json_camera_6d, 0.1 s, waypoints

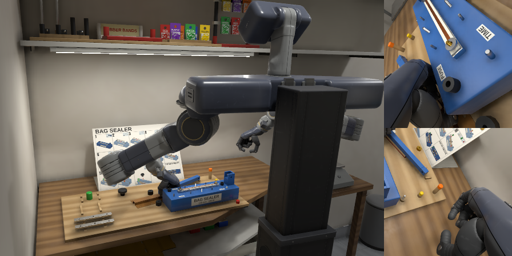R 263 118 1502, -3 97 25, -88 -15 44, 10, tips 17 30 107, 18 65 108, 7 44 74, -10 40 66, -22 39 60. L -102 303 1388, -14 93 35, -90 3 -43, 3, tips 17 -34 106, 18 -60 108, 6 -44 74, -10 -40 66, -22 -39 60. Base. Camera 657, 3 -97 -25
{"right": {"position": [0.263, 0.118, 1.502], "rotation": [-0.465, 0.206, -0.861, -0.884, -0.146, 0.443], "gripper": 0.010, "thumb": [0.017, 0.030, 0.107], "index": [0.018, 0.065, 0.108], "middle": [0.007, 0.044, 0.074], "ring": [-0.010, 0.040, 0.066], "little": [-0.022, 0.039, 0.060]}, "left": {"position": [-0.102, 0.303, 1.388], "rotation": [0.409, 0.375, -0.832, -0.902, 0.031, -0.430], "gripper": 0.003, "thumb": [0.017, -0.034, 0.106], "index": [0.018, -0.060, 0.108], "middle": [0.006, -0.044, 0.074], "ring": [-0.010, -0.040, 0.066], "little": [-0.022, -0.039, 0.060]}, "base": [0.000, 0.000, 0.000]}

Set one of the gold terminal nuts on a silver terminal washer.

{"right": {"position": [0.262, 0.118, 1.502], "rotation": [-0.465, 0.206, -0.861, -0.884, -0.145, 0.443], "gripper": 0.010, "thumb": [0.017, 0.028, 0.107], "index": [0.017, 0.064, 0.108], "middle": [0.006, 0.044, 0.073], "ring": [-0.010, 0.040, 0.065], "little": [-0.021, 0.039, 0.060]}, "left": {"position": [-0.096, 0.305, 1.392], "rotation": [0.411, 0.370, -0.833, -0.901, 0.025, -0.433], "gripper": 0.001, "thumb": [0.018, -0.035, 0.106], "index": [0.018, -0.060, 0.108], "middle": [0.006, -0.044, 0.073], "ring": [-0.010, -0.040, 0.066], "little": [-0.021, -0.039, 0.059]}, "base": [0.000, 0.000, 0.000]}
